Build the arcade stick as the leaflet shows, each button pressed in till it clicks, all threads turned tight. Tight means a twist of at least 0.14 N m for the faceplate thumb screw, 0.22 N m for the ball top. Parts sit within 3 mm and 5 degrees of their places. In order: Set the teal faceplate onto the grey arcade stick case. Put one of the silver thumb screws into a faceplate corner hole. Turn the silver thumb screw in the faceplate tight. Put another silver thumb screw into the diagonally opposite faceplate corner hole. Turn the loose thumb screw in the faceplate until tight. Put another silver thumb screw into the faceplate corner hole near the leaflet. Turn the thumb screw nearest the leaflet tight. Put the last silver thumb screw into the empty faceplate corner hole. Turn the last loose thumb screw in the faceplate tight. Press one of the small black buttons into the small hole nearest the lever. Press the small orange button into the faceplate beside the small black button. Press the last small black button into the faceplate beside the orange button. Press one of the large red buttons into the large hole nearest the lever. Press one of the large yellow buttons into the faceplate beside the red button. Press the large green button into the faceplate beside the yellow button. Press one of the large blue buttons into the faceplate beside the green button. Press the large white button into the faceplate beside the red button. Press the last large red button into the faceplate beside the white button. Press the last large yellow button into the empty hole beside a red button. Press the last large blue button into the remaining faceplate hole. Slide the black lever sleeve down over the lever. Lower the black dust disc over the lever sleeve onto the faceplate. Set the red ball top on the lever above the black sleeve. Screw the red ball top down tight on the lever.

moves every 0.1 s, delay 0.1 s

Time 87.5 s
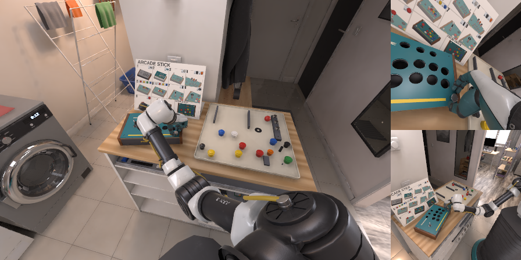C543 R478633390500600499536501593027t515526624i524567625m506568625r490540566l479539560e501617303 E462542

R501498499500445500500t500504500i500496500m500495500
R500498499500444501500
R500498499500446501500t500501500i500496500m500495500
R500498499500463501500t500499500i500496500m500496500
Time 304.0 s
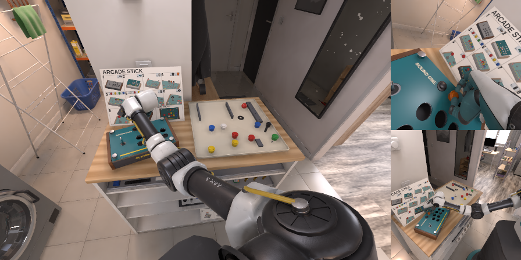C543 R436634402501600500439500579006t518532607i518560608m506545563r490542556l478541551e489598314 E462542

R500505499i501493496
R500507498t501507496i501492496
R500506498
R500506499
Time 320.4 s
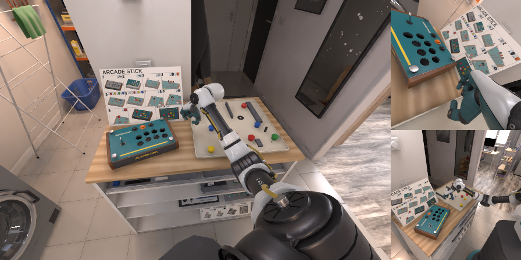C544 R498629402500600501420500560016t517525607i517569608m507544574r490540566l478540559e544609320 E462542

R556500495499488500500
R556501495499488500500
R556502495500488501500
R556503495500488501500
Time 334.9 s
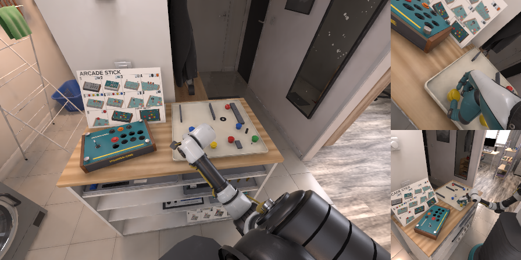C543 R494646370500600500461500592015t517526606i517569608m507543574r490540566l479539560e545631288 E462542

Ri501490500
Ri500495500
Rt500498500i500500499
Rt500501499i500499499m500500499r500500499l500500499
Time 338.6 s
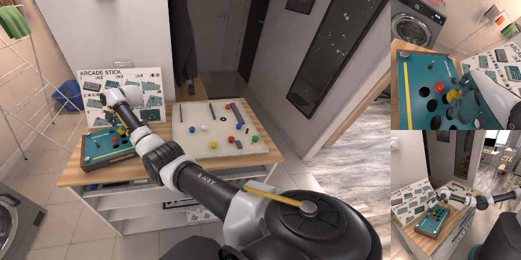C543 R416627387500600500407500538010t518529607i518563608m507545563r490543556l478542551e481589313 E462542

R501519496499500500500
R500513497
R501505499
hold
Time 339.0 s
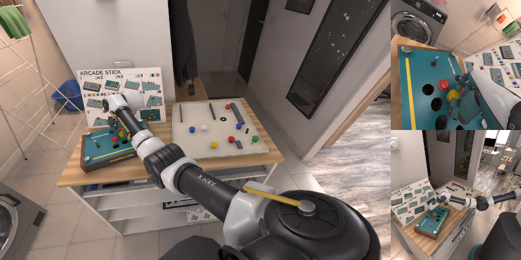C543 R416634386500600499407500538010t518529607i518563608m507545563r490543556l478542551e482591313 E462542

R500499499
hold
hold
R500501498t499506497i501492496
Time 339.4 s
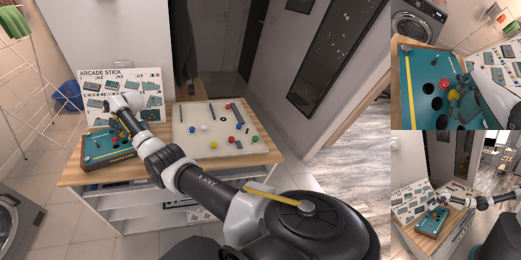C543 R416635386500600499407500538010t518529607i518563608m507545563r490543556l478542551e482591313 E462542

R500504498t499507497
R500507498
R500506499
R500506499
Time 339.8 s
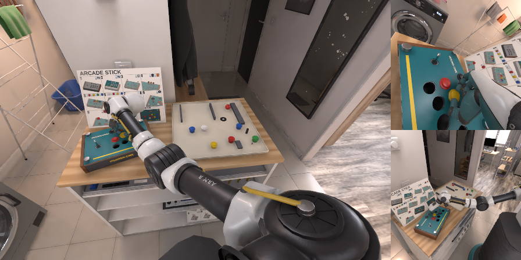C543 R416636386500600499407500538010t518529607i518563608m507545563r490543556l478542551e482592313 E462542

R500508498
R500511498
R500513498
R500513499
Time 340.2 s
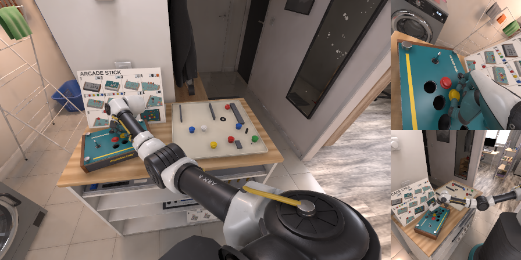C543 R415637387499600500407499538010t518529607i518563607m507545563r490543556l478542551e481591314 E462542

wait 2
Rt500506498i501494498
Rt500502500i500498500
Rt500499500i500501500
Rt500497500i500503500
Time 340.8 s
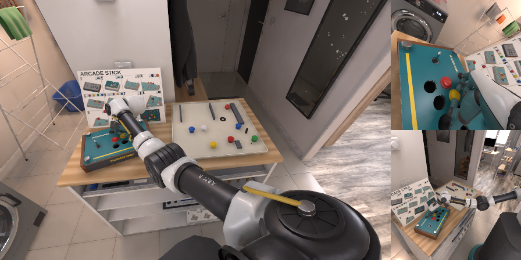C543 R415638388499600500407499538010t518529606i518563607m507545563r490543556l478542551e481591314 E462542

hold
hold
R500507498t499497502i499504502
R500495498499501499500t499497503i499504503
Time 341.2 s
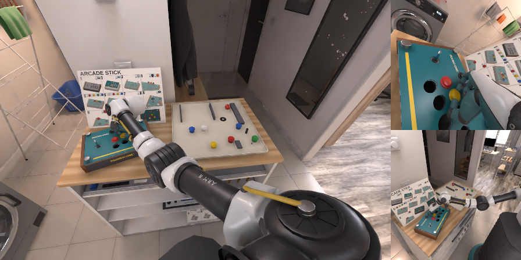C543 R415638387499600500407499538012t518527604i518564605m507545563r490543556l478542551e481591314 E462542

R501482498500503499500i499505503
R505478500500510500500i499504503
R511481500500516501500t500501500i500501500m500499505r500498503l501498502
R520489501500520500500m500498507r500498506l501498506
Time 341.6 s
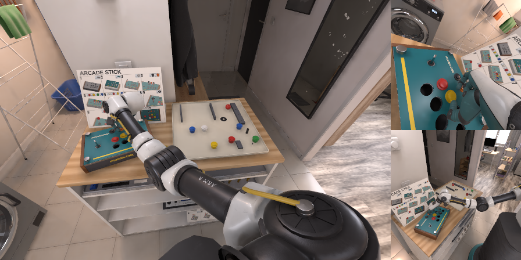C544 R417633387500600500411500545018t517524607i517569608m507545563r490543556l478542551e482593311 E462542

R526492503500521500500m500499508r500499505l500499504
R532493506500521499500m499500506r500500503l500499503
R537494507500520499500m499500505r500500502l500500502
R541495507500520499500
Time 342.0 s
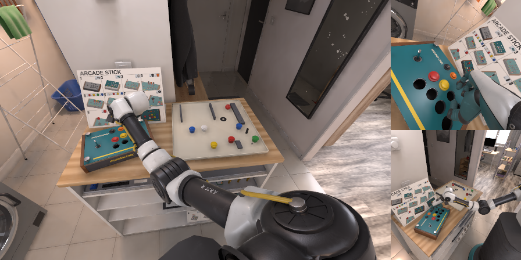C543 R428630389500600500427500568015t517525606i517568607m506544572r490541561l479539556e485601308 E462542

R545496506500521500500m500500502r500500502l500500502
R549496506500521500500r500500502l500500502
R551496505500521499500
R554497505500521499500r500500502
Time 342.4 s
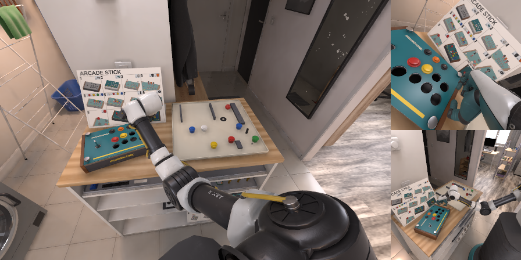C543 R446629392499600500449500586015t517526606i517568607m506543574r490541564l478539558e493609306 E462542

R556498505500520499500l501500501
R558498505500520500500r500500502
R559498504500520499500
R558498503500520499500
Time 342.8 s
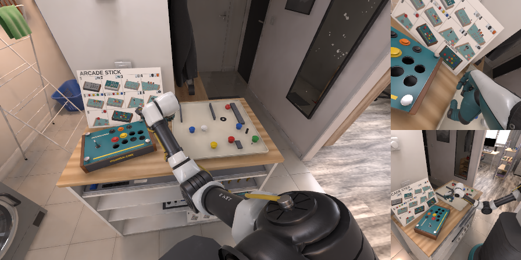C543 R468629394499600500475500597015t517526606i517568607m506543574r490541566l479539559e504616307 E462542

R558498503500519499500
R559498502500519500500
R559499502500519500500
R559500501500519500500
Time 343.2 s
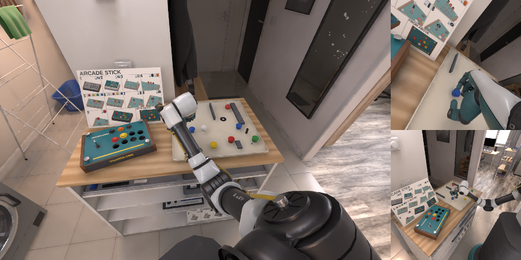C543 R491629396499600500502500600015t517526606i517568607m506543574r490541566l479539560e520620308 E462542

R559499500500519499500
R559499499500519499500
R559499499500519499500
R559500499500518500500
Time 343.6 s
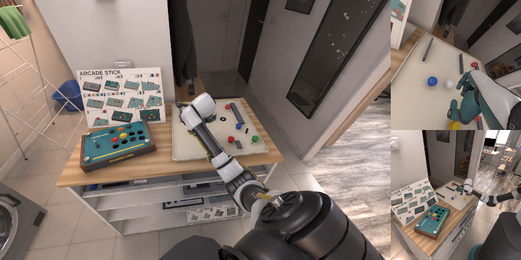C543 R514630396500600500527500596015t517526606i517568607m506543574r490541566l479539560e540620309 E462542

R559501498500518500500
R558501497499519500500
R558501496499519500500
R559501496500520499500
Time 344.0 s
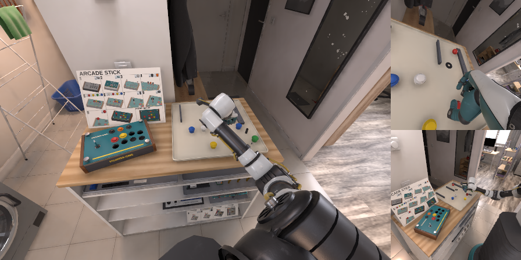C543 R537631396499600500551501586015t517526606i517568607m506543574r490541566l479539560e562613310 E462542

R559503495500520499500
R556503495500520500500
R554504495500520500500
R546504495500520500500
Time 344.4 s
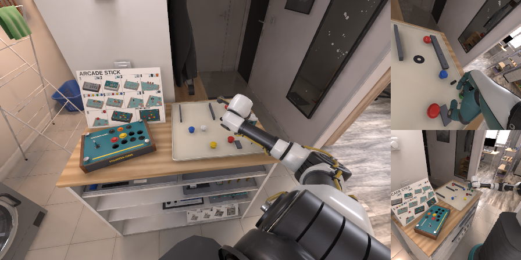C543 R560633394500600500572500570015t517526606i517568607m506543574r490541566l479539560e585594309 E462542

R539505495500518500500e520437509
R530504497500516500500e509466505
R521505497500514499500e498511497
R514507497500514500500e490542493
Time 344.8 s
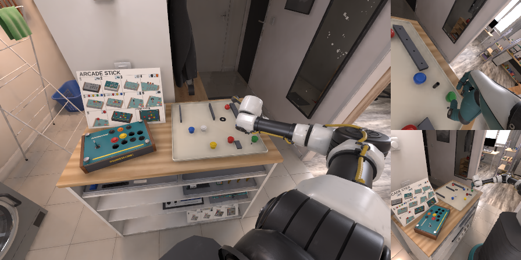C543 R575636393500600500586500551015t517526606i517568607m506543574r490541566l479539560e595572311 E462542

R510507496500512500500e489539495
hold
R502500498
hold
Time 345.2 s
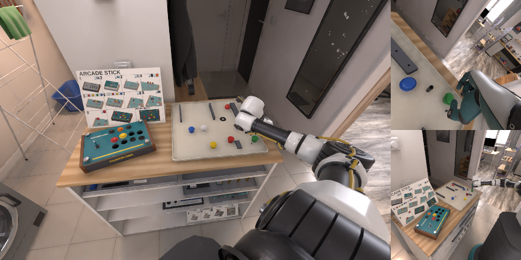C543 R578638392500600500592500539015t517526606i517568607m506543574r490541566l479539560e592583309 E462542

hold
R500509497
R499519496500500499500
R499522496
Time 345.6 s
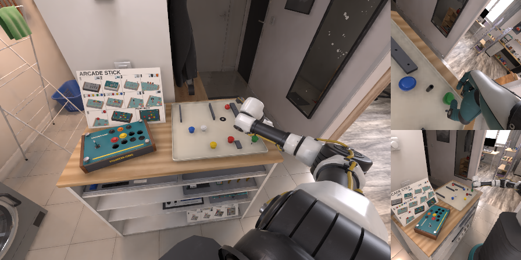C543 R578641392500600500592500539015t517526606i517568607m506543574r490541566l479539560e591585308 E462542

R498514499
R499506499
R499501499
hold
